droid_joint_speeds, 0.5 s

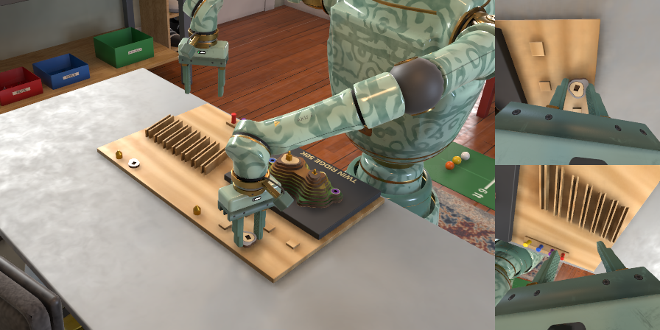R joints 104 59 -89 119 -126 111 -21, 460 -263 142, 0 0 -100, 70 -72 0, 71. L joints 109 12 -125 62 133 -75 146, 626 127 32, 0 1 -100, 99 -13 0, 34. Torso joints 220. Base. Camera 1154 757 755, -53 -64 -56, -78 62 3

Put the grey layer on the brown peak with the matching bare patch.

[0.00, 0.00, 0.00, 0.00, 0.00, 0.00, 0.00, 0.36, 0.11, 0.09, 0.08, 0.26, -0.07, -0.05, -0.22, 0.78, 0.000, 0.000, 0.000, 0.000]
